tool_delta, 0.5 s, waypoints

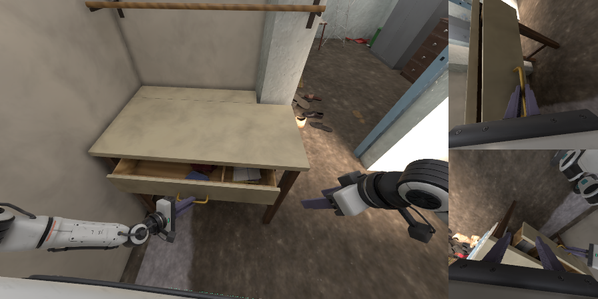R 272 466 218, -16 93 34, -91 0 -41, 68. L -141 697 314, 49 56 67, -5 79 -62, 11. Base. Head 6 49. Camera 1355, 0 75 66, 100 0 0

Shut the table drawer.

R500500501500500500500 L486469537501500501495 B500500500
